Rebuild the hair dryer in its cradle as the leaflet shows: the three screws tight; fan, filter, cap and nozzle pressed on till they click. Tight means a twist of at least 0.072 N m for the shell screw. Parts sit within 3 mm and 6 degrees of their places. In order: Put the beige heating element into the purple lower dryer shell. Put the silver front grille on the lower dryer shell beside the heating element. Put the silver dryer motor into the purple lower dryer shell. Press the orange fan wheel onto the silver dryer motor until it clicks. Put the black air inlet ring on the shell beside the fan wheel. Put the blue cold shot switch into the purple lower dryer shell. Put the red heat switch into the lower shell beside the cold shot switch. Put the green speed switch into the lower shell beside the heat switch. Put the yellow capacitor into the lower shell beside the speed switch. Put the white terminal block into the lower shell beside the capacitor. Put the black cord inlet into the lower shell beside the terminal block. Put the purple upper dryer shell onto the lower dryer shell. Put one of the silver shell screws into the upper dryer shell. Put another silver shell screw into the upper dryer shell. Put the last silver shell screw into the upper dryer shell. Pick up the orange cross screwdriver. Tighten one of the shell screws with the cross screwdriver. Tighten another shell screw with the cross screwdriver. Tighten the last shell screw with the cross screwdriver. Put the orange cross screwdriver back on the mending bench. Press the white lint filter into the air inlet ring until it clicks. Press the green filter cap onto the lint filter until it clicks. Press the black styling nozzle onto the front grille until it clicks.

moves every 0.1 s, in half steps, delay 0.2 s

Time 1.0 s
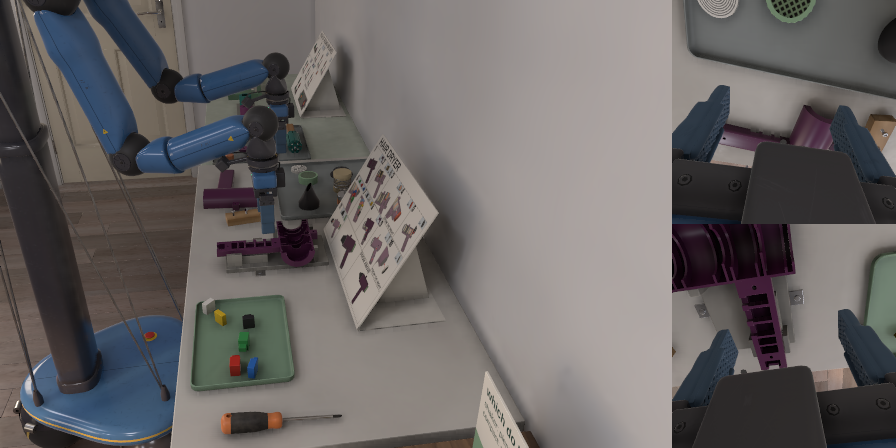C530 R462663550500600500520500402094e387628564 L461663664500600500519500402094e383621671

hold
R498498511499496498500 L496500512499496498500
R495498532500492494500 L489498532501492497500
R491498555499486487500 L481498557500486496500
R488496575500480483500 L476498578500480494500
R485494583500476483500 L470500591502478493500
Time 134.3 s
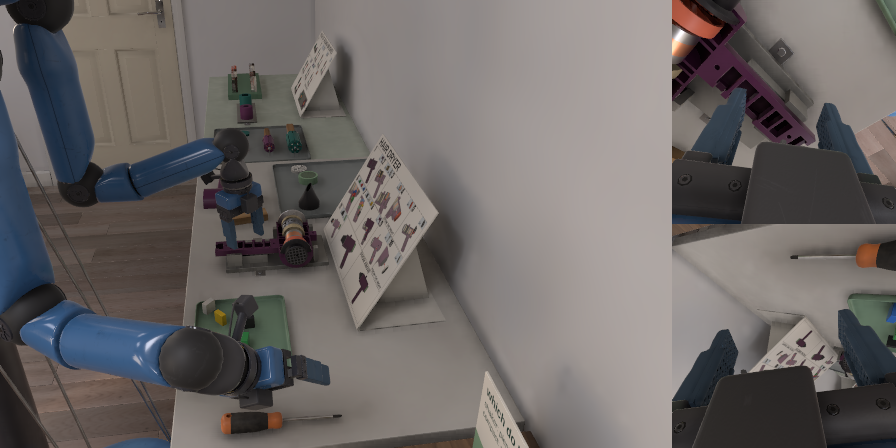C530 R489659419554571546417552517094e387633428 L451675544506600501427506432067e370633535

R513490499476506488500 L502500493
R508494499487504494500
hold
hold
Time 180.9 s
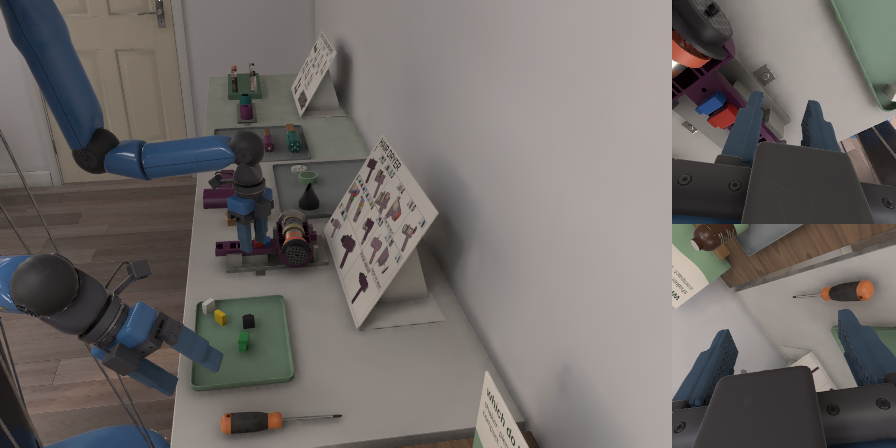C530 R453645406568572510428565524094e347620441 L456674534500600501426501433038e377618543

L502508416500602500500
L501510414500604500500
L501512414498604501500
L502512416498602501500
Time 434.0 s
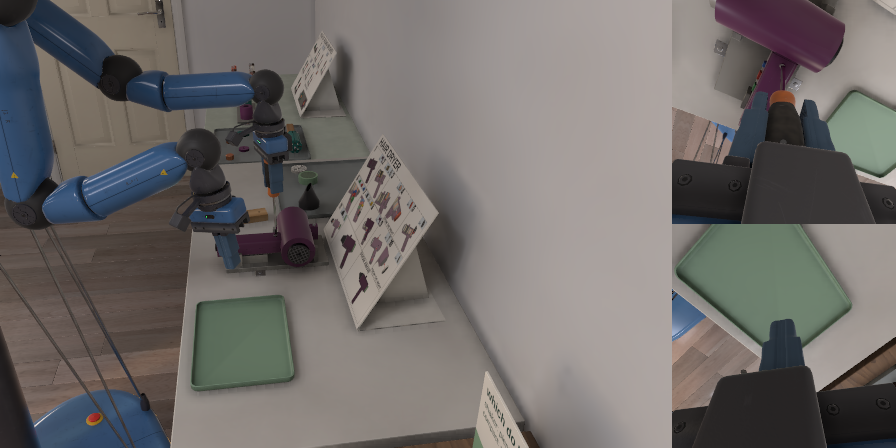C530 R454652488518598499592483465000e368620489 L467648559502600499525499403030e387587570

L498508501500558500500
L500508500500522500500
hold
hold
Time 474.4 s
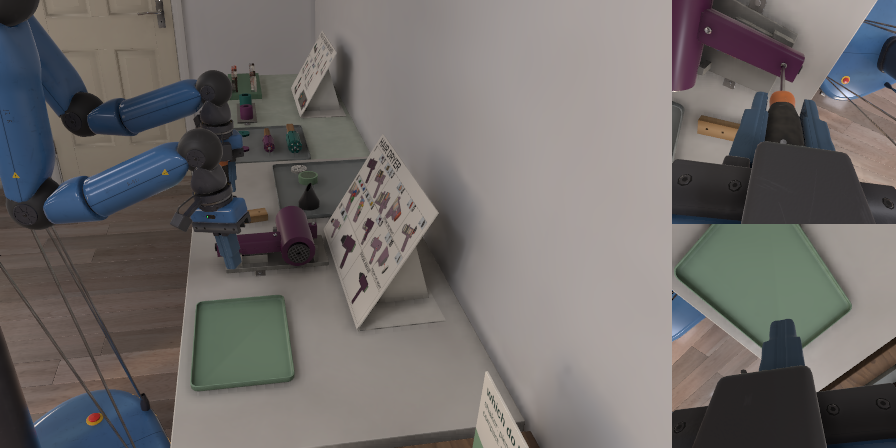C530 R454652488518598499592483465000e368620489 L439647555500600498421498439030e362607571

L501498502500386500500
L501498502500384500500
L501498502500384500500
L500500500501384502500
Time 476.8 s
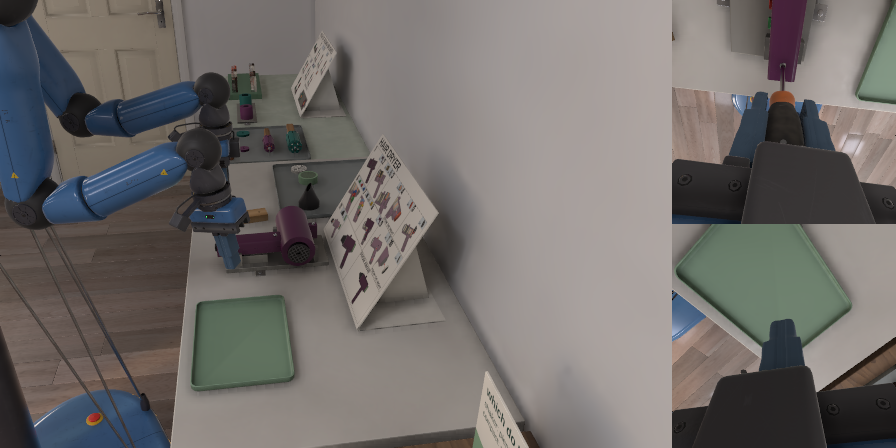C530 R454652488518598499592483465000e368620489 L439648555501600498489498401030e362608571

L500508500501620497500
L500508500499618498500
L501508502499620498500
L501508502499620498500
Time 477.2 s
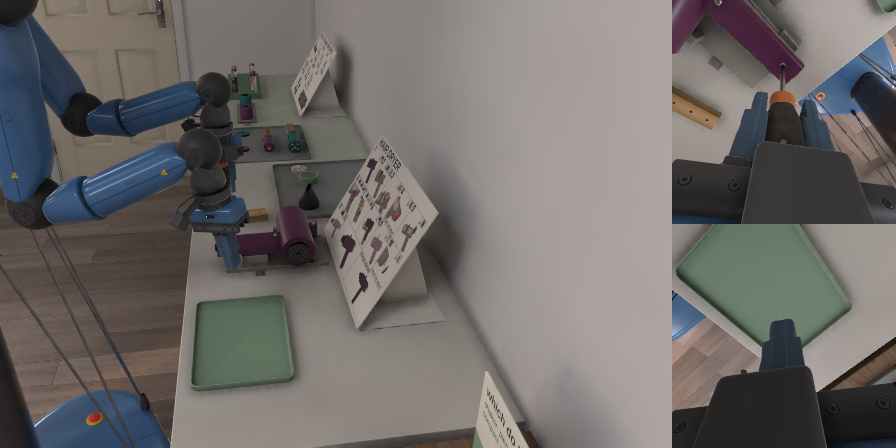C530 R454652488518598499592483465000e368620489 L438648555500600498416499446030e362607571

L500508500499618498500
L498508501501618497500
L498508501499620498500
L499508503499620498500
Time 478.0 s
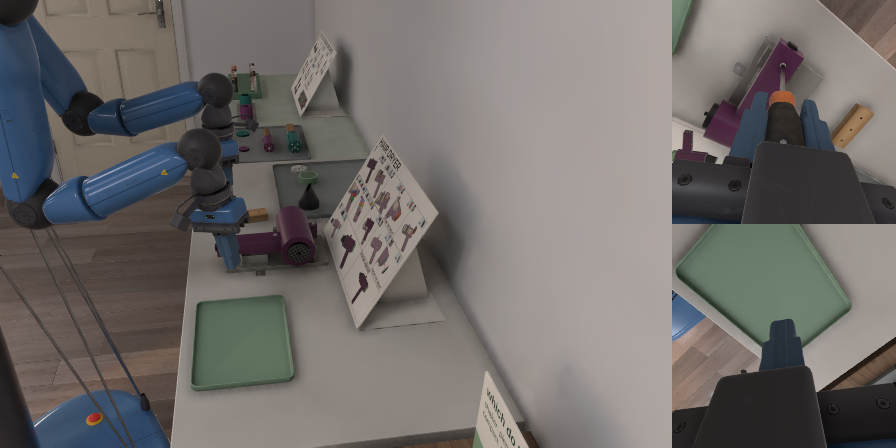C530 R454652488518598499592483465000e368620489 L438648555498600500465499594030e363607570

L498508501500506500500
hold
L500508500500500500500
L500500500500494500500
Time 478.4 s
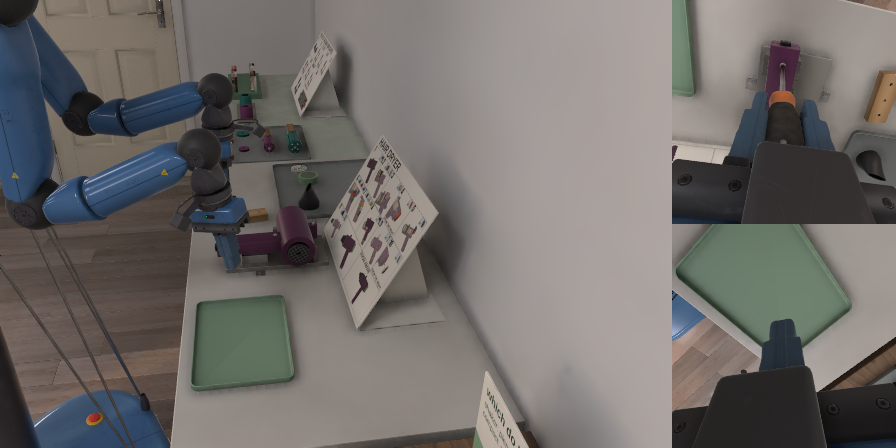C530 R454652488518598499592483465000e368620489 L438648555498600501484499599030e363607570

L500494500500482500500
L500494500500444500500
L500494500500406500500
L497498499498388501500
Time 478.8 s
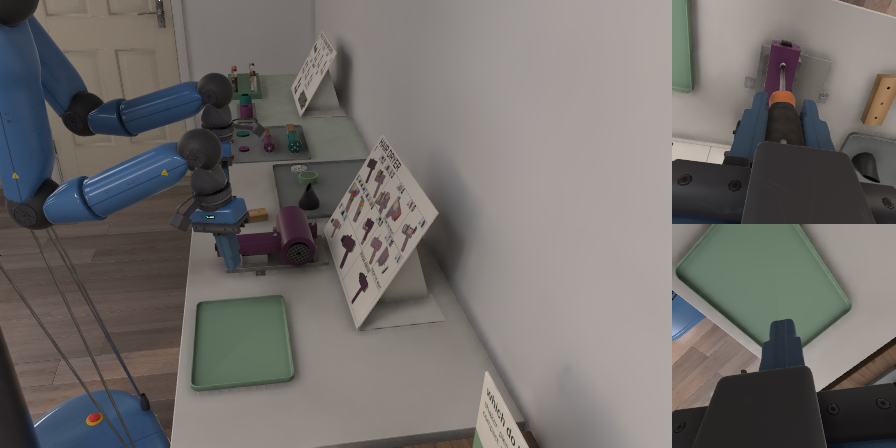C530 R454652488518598499592483465000e368620489 L438647555498600501472499596030e363607570

L497498499500384500500
L500498500501384502500
L502500499501386502500
L502500499500384500500
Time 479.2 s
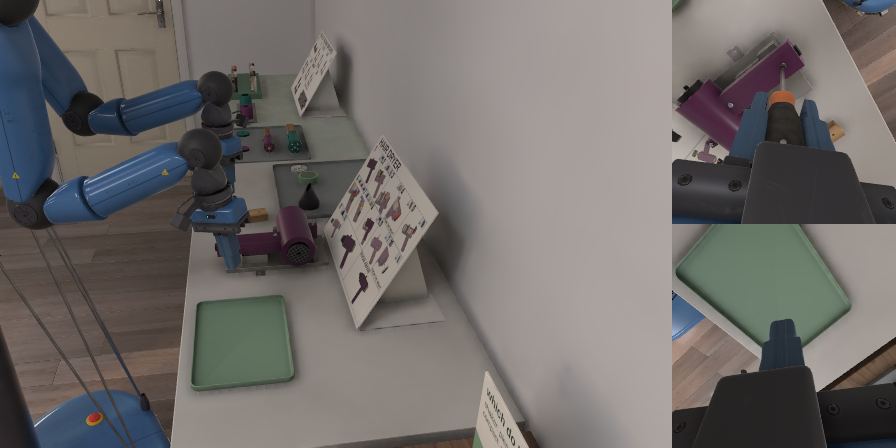C530 R454652488518598499592483465000e368620489 L438647555499600499410499543030e363607570

L502500499500384500500
L500498500500386500500
L500498500500386500500
L500500500500384500500
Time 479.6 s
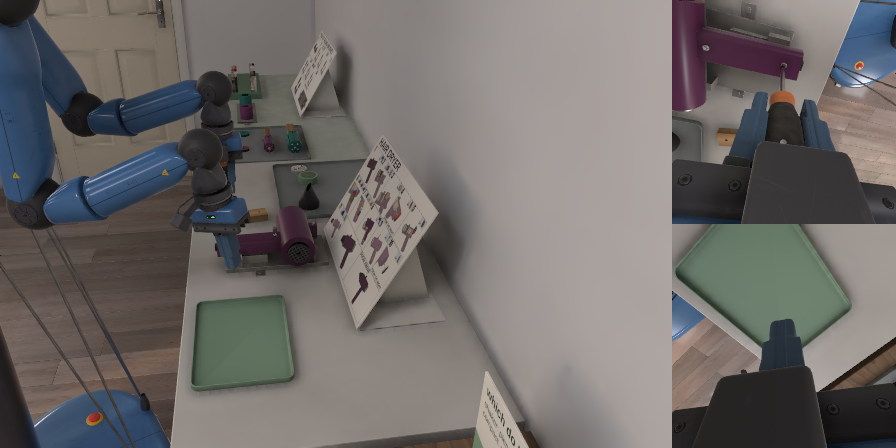C530 R454652488518598499592483465000e368620489 L439647555500600498409499458030e362608571

L501500502498384501500
L501498502498384501500
L501498502501384502500
L500500500501386502500
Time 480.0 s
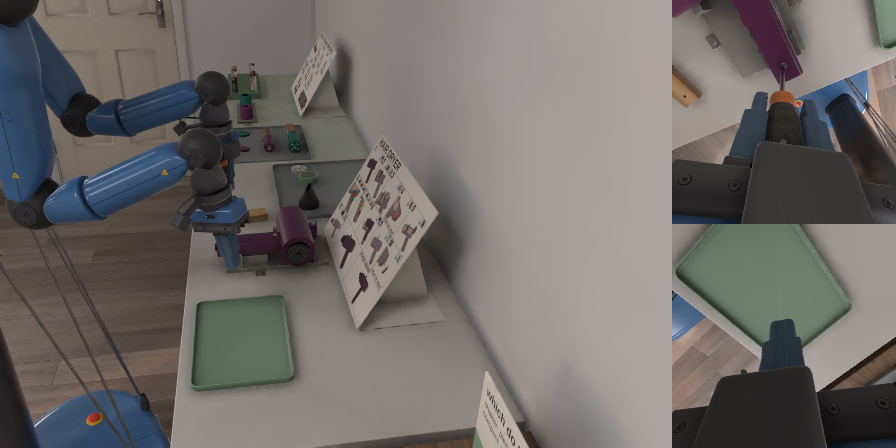C530 R454652488518598499592483465000e368620489 L439647555502600498475499403030e361608571

L500500500500384500500
L500498500500384500500
L498498501500384500500
L499500503500384500500
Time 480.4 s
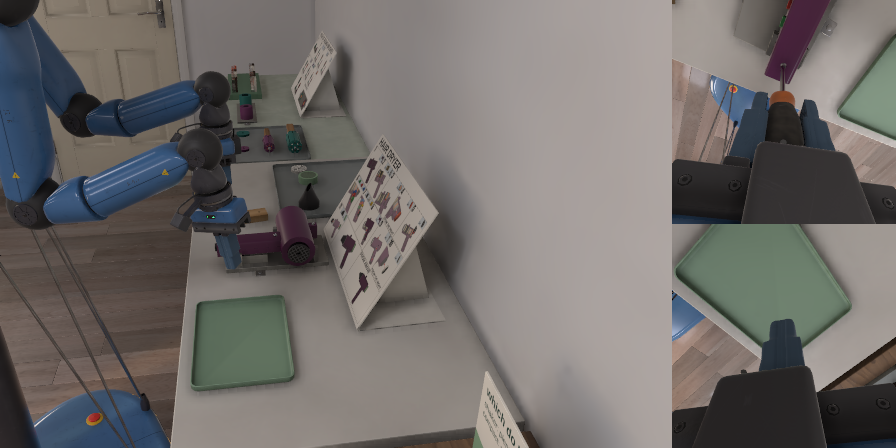C530 R454652488518598499592483465000e368620489 L439647556502600500559499419030e362608570

L499500503500384500500
L500500500500384500500
L497504499500392500500
L498508501500434500500
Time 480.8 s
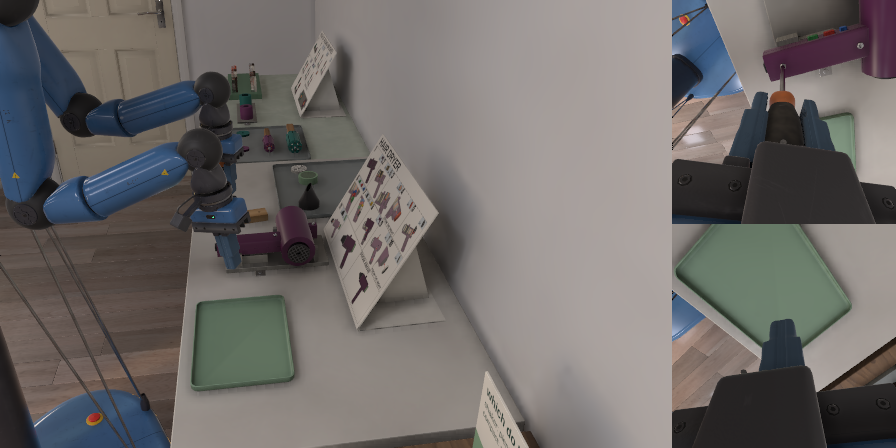C530 R454652488518598499592483465000e368620489 L439647556501600502600499494030e362607570

L500510500500484500500
L501510502500538500500
L501510502500580500500
L501508502502598499500
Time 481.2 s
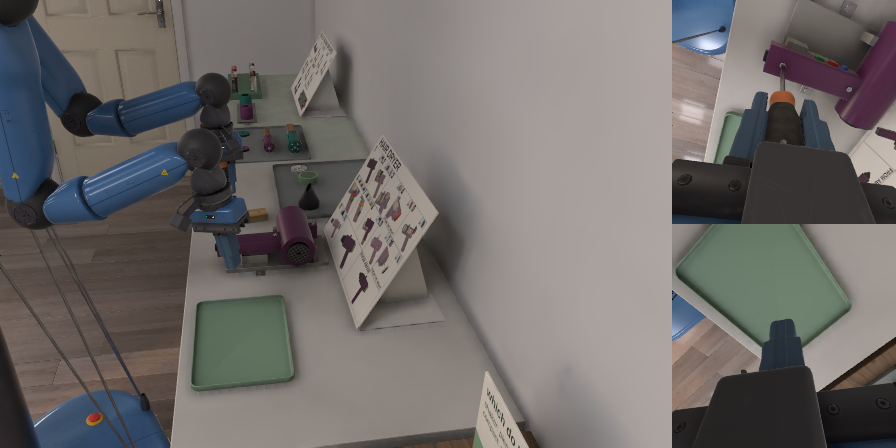C530 R454652488518598499592483465000e368620489 L439648556500600502596499529030e362607570

L500508500502600499500
L501508502502602499500
L501508502500602500500
L501508502500602500500
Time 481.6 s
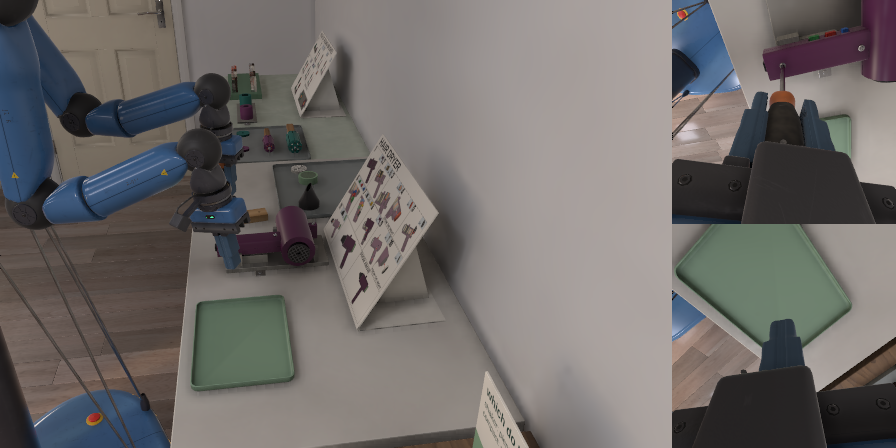C530 R454652488518598499592483465000e368620489 L439648555501600501591499459030e362608570

L500508500501600497500
L500508500501600497500
L501508502502602499500
L501508502500602500500
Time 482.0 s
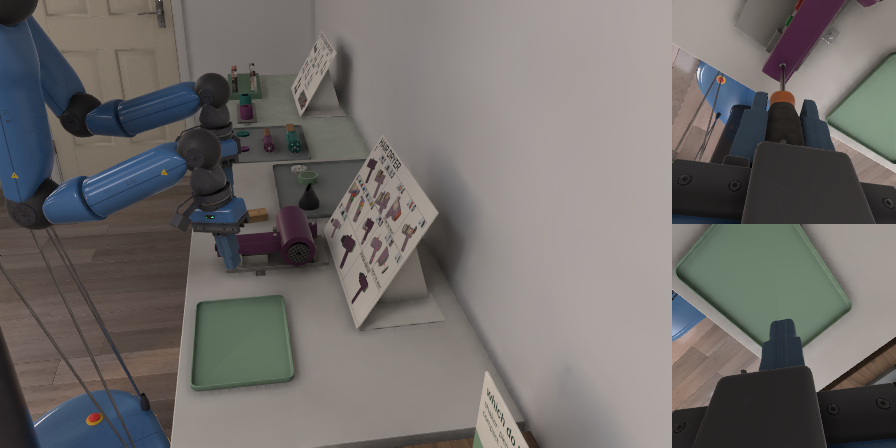C530 R454652488518598499592483465000e368620489 L439648555502600499538499408030e361608570

L501508502500594500500
L501508502501558497500
L501508502501522497500
hold
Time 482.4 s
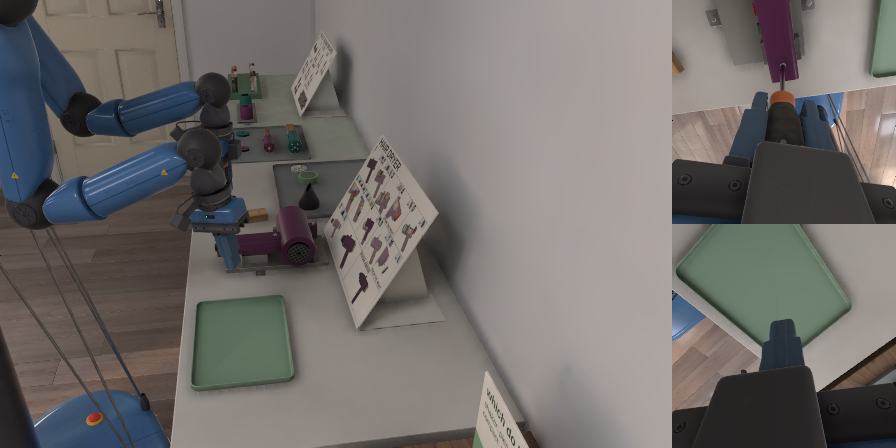C530 R454652488518598499592483465000e368620489 L439648555501600498470498405030e362608571

hold
L501508502502534499500
L501508502502566499500
L501508502499576498500
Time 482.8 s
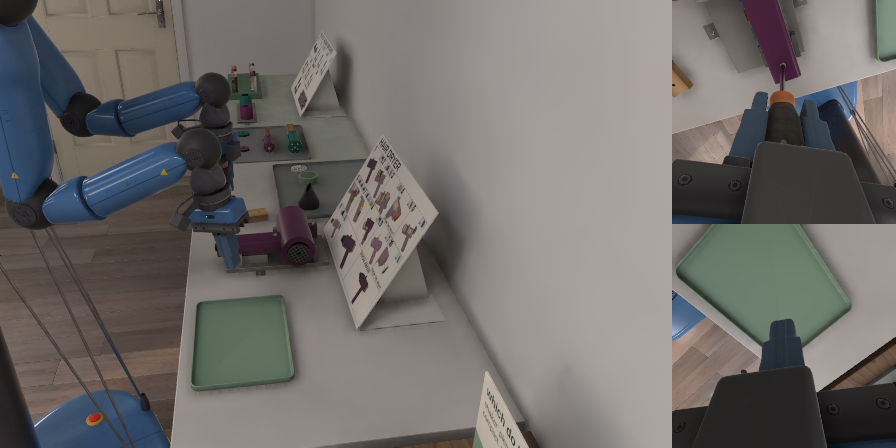C530 R454652488518598499592483465000e368620489 L439648555501600498463499407030e362608571

L501508502499578498500
L501508502501580497500
L500508500501578497500
L501508502501578497500
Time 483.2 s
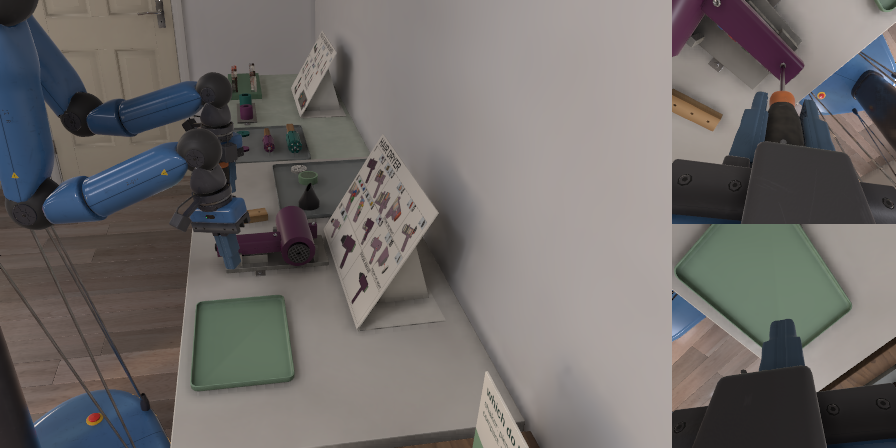C530 R454652488518598499592483465000e368620489 L439648555500600497419498442030e362607571

L501508502500578500500
L501508502500578500500
L500508500499576498500
L500508500501558497500
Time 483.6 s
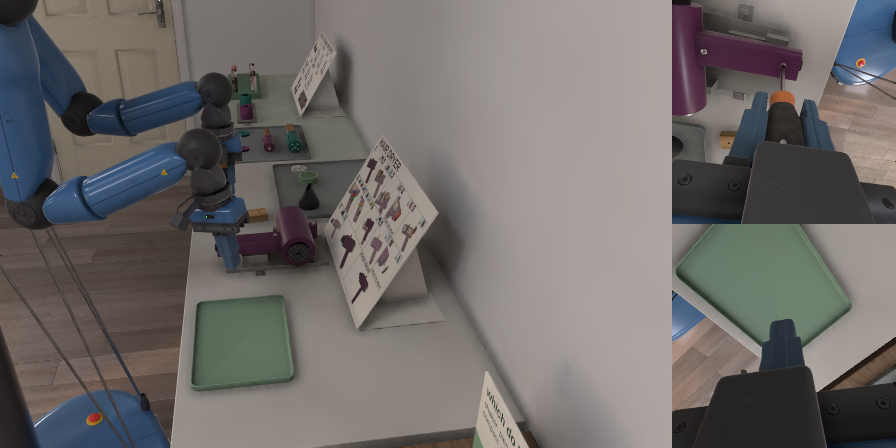C530 R454652488518598499592483465000e368620489 L438648555498600498400498496030e363607571

L500508500501538497500
L501508502499530498500
L501508502499528498500
L501508502500528500500
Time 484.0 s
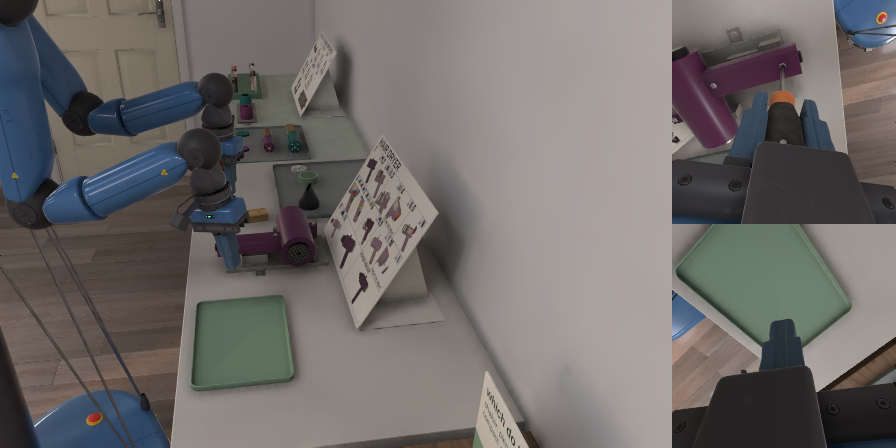C530 R454652488518598499592483465000e368620489 L438648555498600499406499533030e363607570

L503500501500496500500
hold
hold
L500500500
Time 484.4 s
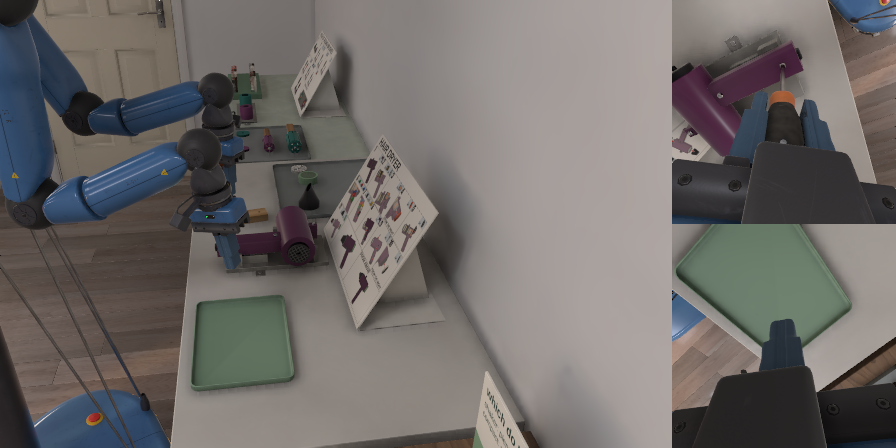C530 R454652488518598499592483465000e368620489 L438648555498600498408499538030e363607571

hold
L500500500499504498500
L500502500501518497500
L499504498501530497500
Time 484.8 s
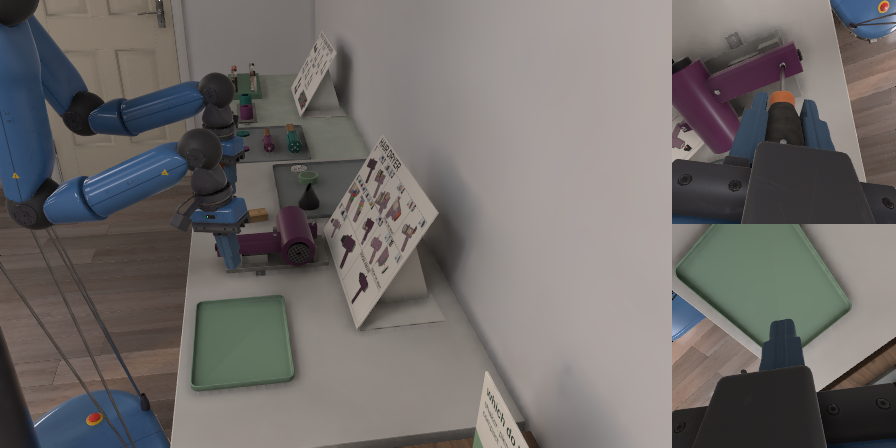C530 R454652488518598499592483465000e368620489 L438648555498600498408499539030e363607571

L500504500501536497500
L500504500500534500500
L500504500500520500500
hold
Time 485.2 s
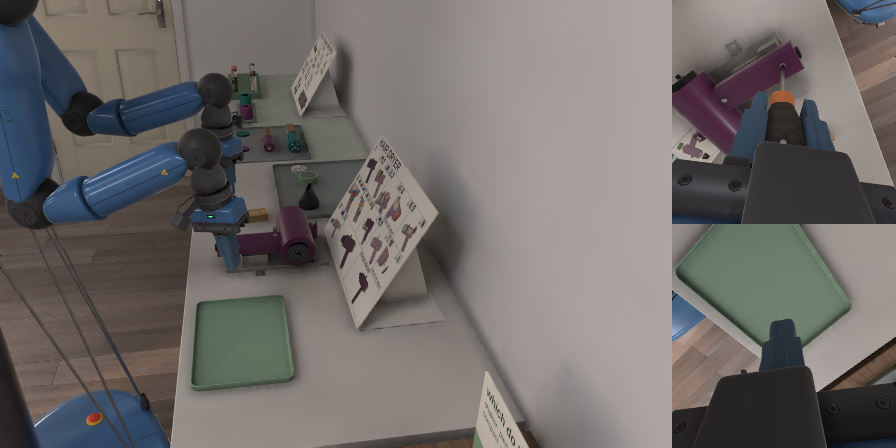C530 R454652488518598499592483465000e368620489 L438648555498600499418499557030e363607570

hold
L500502500499492498500
L500502500499480498500
L500502500500484500500
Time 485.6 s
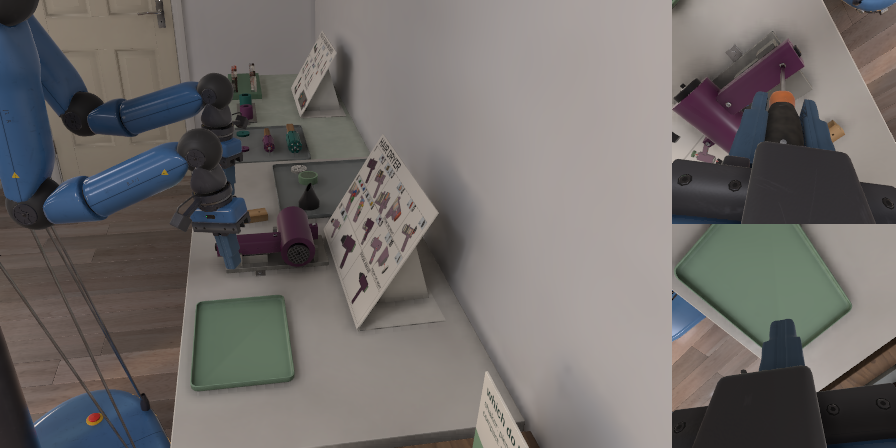C530 R454652488518598499592483465000e368620489 L438648555498600500421499561030e363607570

L502500499
L500494500
L500488500
L503488497
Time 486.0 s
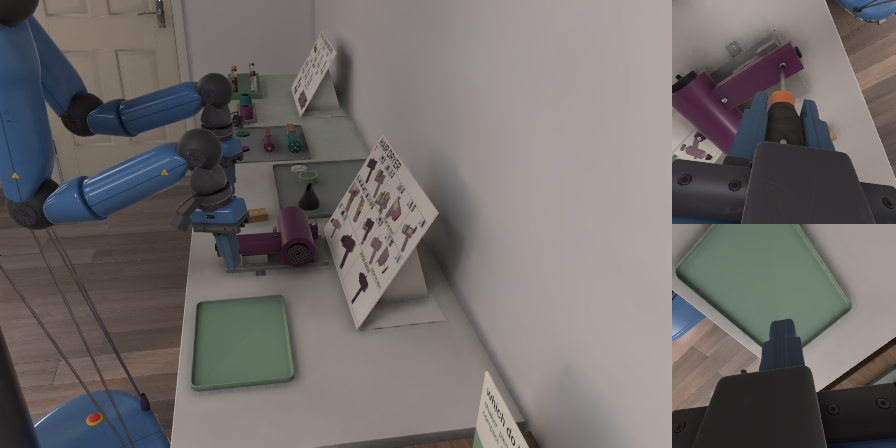C530 R454652488518598499592483465000e368620489 L438648555498600499416499554030e363607570

L507492495
L505496496
hold
hold
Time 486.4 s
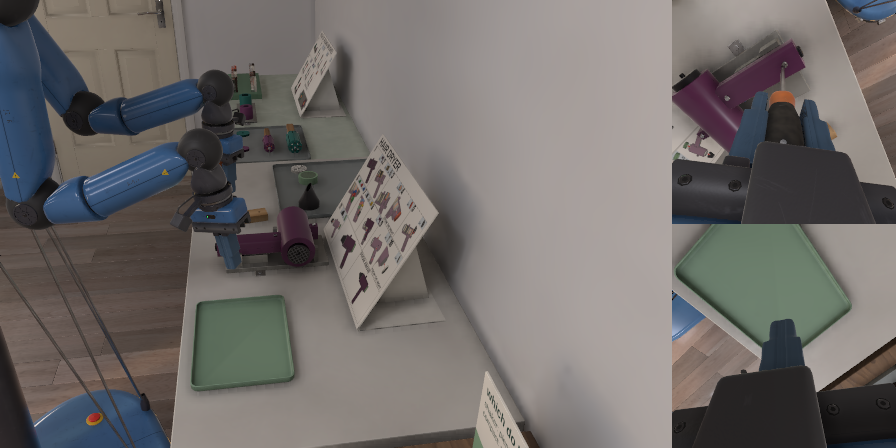C530 R454652488518598499592483465000e368620489 L439646555498600499416499554030e364606570

L500498500
hold
hold
hold
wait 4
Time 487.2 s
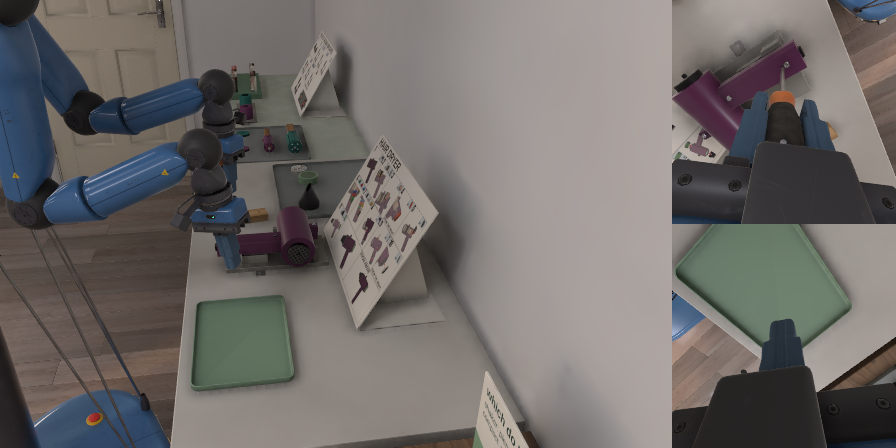C530 R454652488518598499592483465000e368620489 L439646554499600499416499554030e364606570

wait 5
R500500500500500500530 L509484495495494498500
L518472487484486493500
L539480474470470490500
L557494463456456487500
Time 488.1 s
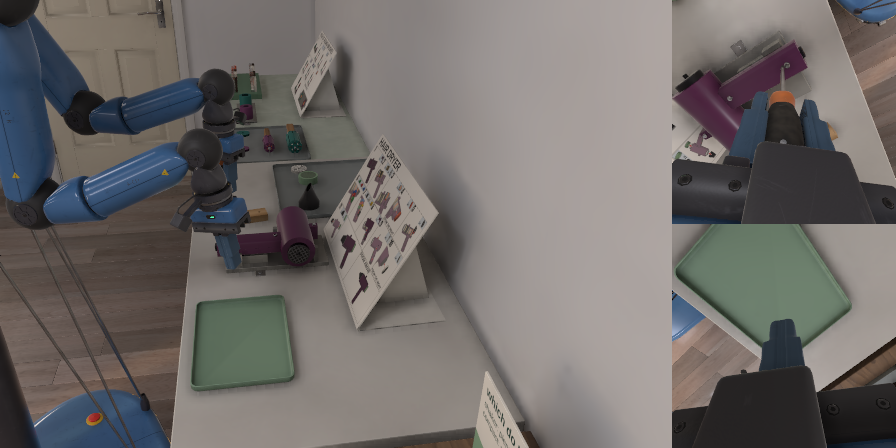C530 R454652488518598499592483465000e368620489 L441644553500600496414502551030e365606570

L563500459449450490500
L564500460446446493500
L562498461444442498500
R501496502502504499500 L560496462443440503500
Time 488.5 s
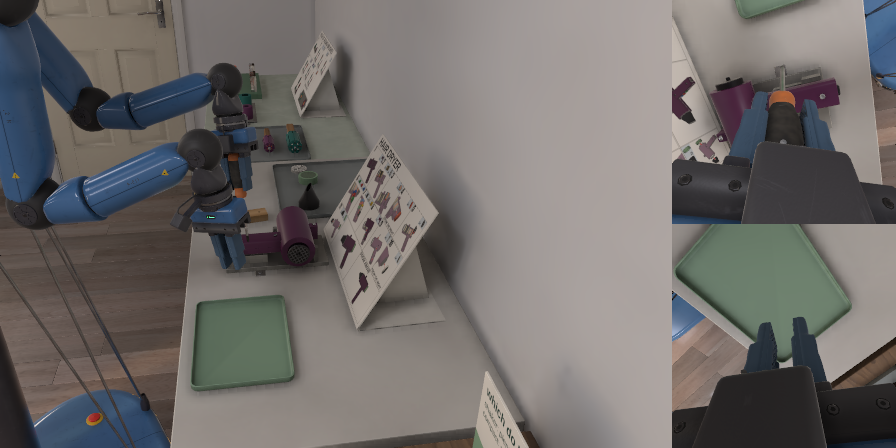C530 R454652488518598499592483465030e368620489 L453643546514593467403520517030e367605574

R509488507510520498500 L561494464443440509500
R521478516520538497500 L560494466440440512500
R533468526532560494500 L559496469439440515500
R543462533541576495500 L558498471441440518500
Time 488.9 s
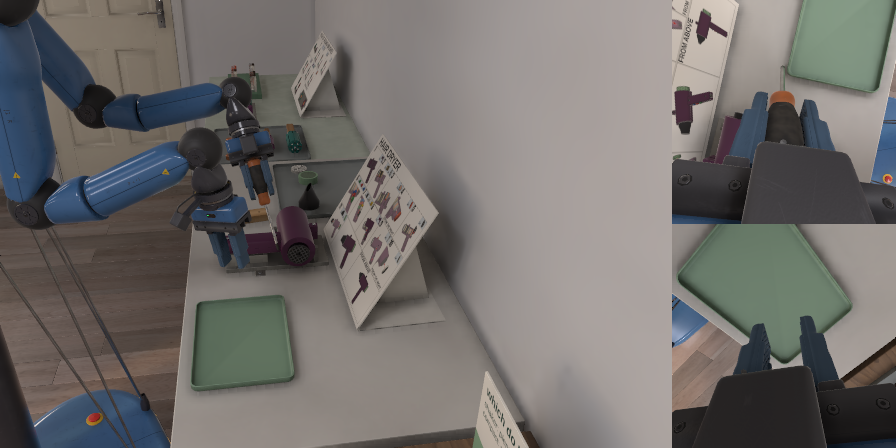C530 R456651489519598502588484455030e371620489 L466642537532574441407512465030e368604577

R550462535546582497500 L558496473440438523500
R550464535549584500500 L556496474440440523500
R548466535553584505500 L553496475443442524500
R548470535555582509500 L548498480447446523500
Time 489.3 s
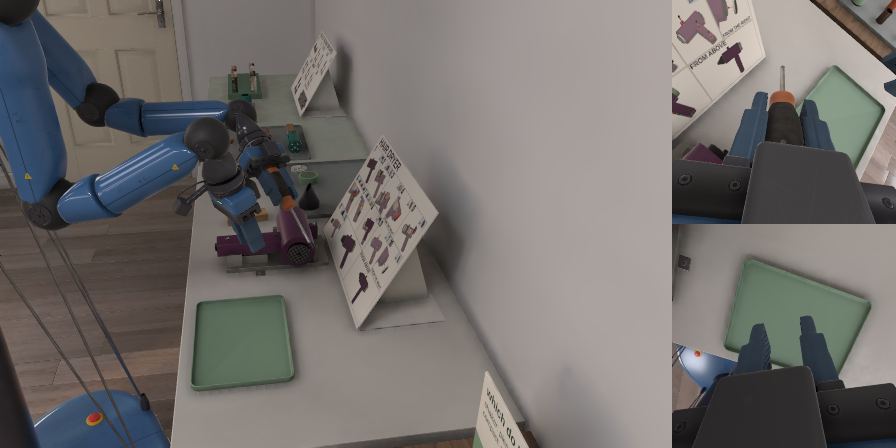C530 R466643496527594519548504412030e377620489 L479641531553551432433475430030e369603576

R545472534557578515500 L537498486458460518500
R545474534561576519500 L524500491471472513500
R547478533562574523500 L511500496485484506500
R548482535563572525500
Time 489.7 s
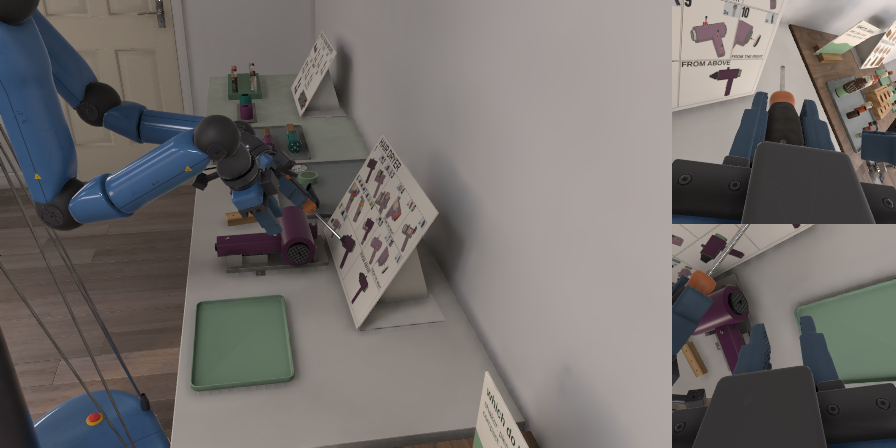C530 R476636504537585538488544411030e383620488 L489641528569536438465441427030e371602573

R547494538559564525500
R545510539549550522500
R537524535528530513500
R529532532510512505500
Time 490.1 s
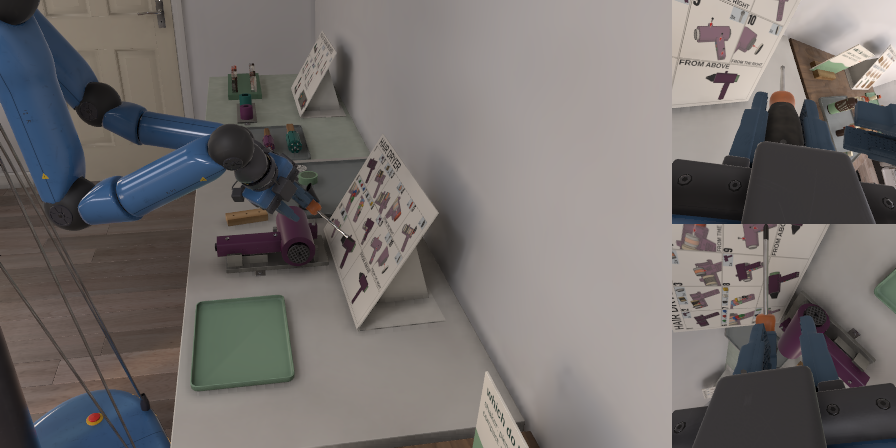C530 R487634512545572552442568456030e386620488 L490641527571535439469438428030e370602572

R523534527
R523534526
R519532523
R516526520
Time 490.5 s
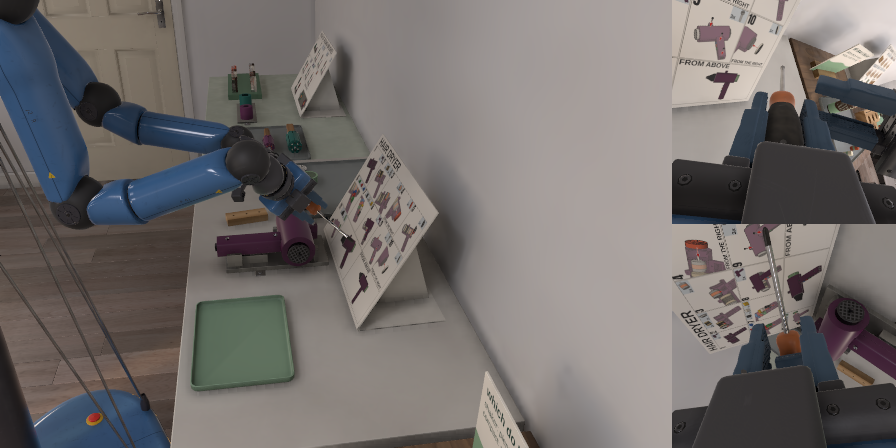C530 R493641519547570554435569468030e388619488 L490641527571535439469438428030e370602572

R509514512
hold
hold
hold
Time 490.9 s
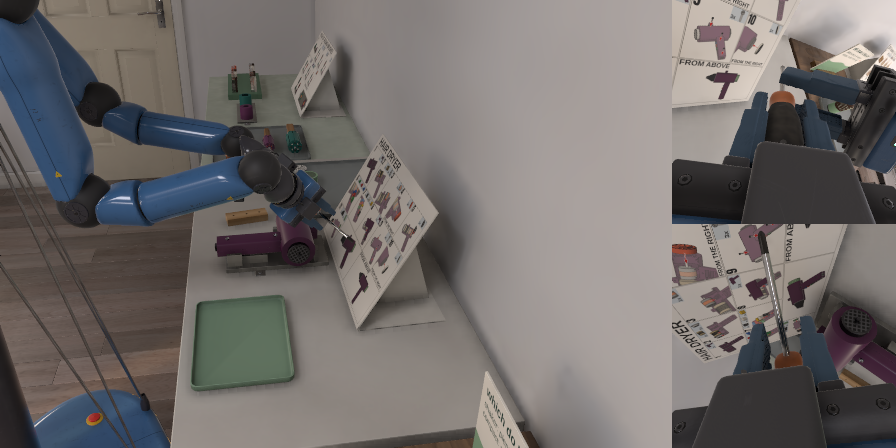C530 R496646522547569554435569468030e390619489 L490641527571535439469438428030e370602572

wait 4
R500500500500500500470
hold
hold
R498498501
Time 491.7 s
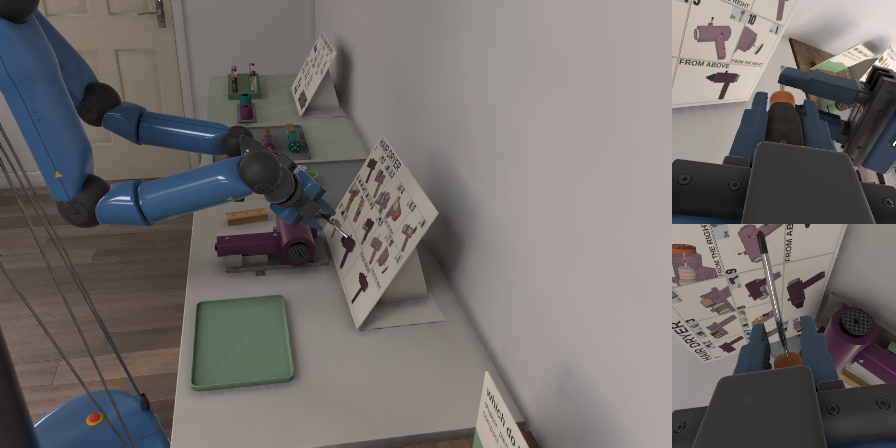C530 R496646522547569554435569468030e390619489 L490641527571535439469438428030e370602572

hold
hold
hold
hold
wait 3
